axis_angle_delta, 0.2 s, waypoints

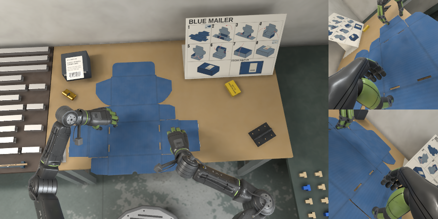R 488 -95 53, 17 4 -99, 94 31 17, 56, tips 15 11 124, 21 82 125, 4 83 125, -12 83 122, -28 85 109. L 543 195 44, 3 -6 -100, -34 94 -7, 48, tips 15 -15 124, 21 -78 125, 4 -78 125, -12 -79 122, -27 -81 109. Base. Camera 176 -85 1290, 35 3 -94, 8 -100 0

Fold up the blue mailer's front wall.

right position: -4.5 3.2 -0.3; rotation: 0.28 -0.92 -0.27 7.4; gripper: 5.6; thumb: 0.0 0.0 0.0; index: 0.0 0.0 0.0; middle: 0.0 0.0 0.0; ring: 0.0 0.0 0.0; little: 0.0 0.0 0.0
left position: 0.1 -5.9 -0.5; rotation: 0.28 0.11 -0.95 12.1; gripper: 4.8; thumb: 0.0 0.1 0.0; index: 0.0 -0.1 0.0; middle: 0.0 0.0 0.0; ring: 0.0 -0.1 0.0; little: 0.0 0.0 0.0
base: 0.0 0.0 0.0
